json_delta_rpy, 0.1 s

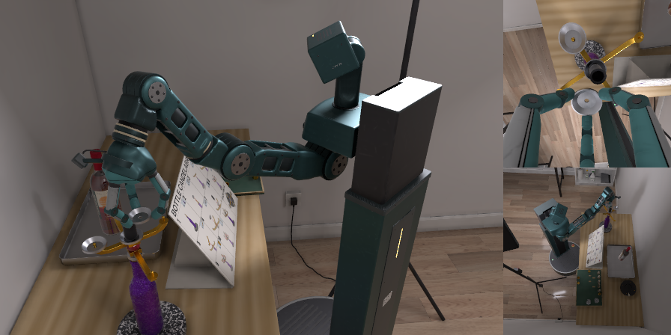R 126 555 395, 0 -1 -100, 22 -97 1, 44, tips 0 -31 152, 25 15 153, -27 16 152. Base. Camera -511 856 901, 61 -59 -52, -70 -71 -2

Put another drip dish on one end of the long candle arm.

{"arm": {"position": {"x": -17.2, "y": 6.7, "z": -6.4}, "rotation": {"roll": 0.3, "pitch": -0.2, "yaw": 1.7}, "grip": 0.20}}
